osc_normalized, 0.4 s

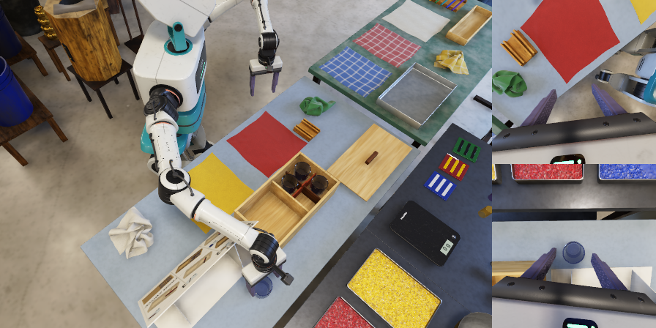R 448 -699 133, 9 -10 -99, -75 -66 0, 89. L 387 122 164, 0 -1 -100, -94 -34 0, 88. Base. Camera 374 -951 1211, -2 54 -84, 100 9 4

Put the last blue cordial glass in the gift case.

[0.003, 0.012, -0.116, 0.000, 0.000, 0.000, -0.38, 0.000, 0.000, 0.000, 0.000, 0.000, 0.000, -0.38, 0.000, 0.000, 0.000]
